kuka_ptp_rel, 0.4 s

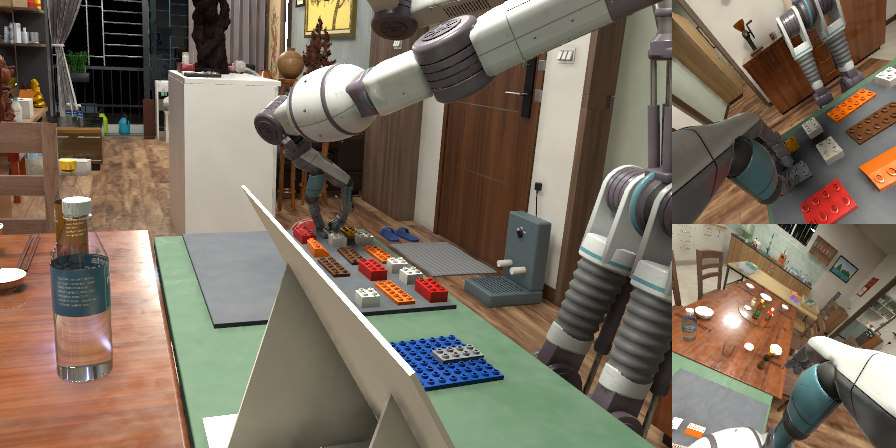R joints 74 47 -47 119 54 -101 53, 639 -187 513, 0 0 -100, 100 0 0, 119, tips 21 -14 152, 30 130 154, 6 130 155. L joints 66 -21 -86 32 92 -92 -122, 523 -312 35, 2 0 -100, 99 11 2, 12, tips 21 -42 153, 33 -74 154, 9 -74 155. Torso joints 566. Camera 779 1088 398, -19 -95 -25, -98 18 5

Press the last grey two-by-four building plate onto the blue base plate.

L: PTP_REL {A1 0.01, A2 -0.06, A3 0.00, A4 -0.14, A5 -0.01, A6 0.00, A7 -0.08}
L: GRIP(1.4)
L: SET_thumb({thumb_x 0.1, thumb_y -6.0, thumb_z 0.2})
L: SET_index({index_x 0.1, index_y 6.2, index_z 0.1})
L: SET_middle({middle_x -0.3, middle_y 2.7, middle_z 0.1})
